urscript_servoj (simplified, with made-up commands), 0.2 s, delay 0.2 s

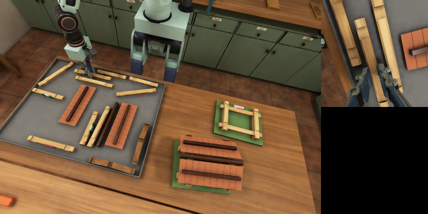R joints 28 36 -9 116 12 29 -135, 388 -251 31, 1 0 -100, 100 0 1, 19. Torso joints 414. Base. Camera 847 174 671, -49 -5 -87, -23 97 8
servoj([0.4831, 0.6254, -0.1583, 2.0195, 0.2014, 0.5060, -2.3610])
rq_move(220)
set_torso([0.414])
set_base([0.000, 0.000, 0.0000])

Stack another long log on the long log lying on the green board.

servoj([0.4634, 0.5549, -0.1741, 2.0248, 0.1785, 0.5704, -2.3351])
rq_move(255)
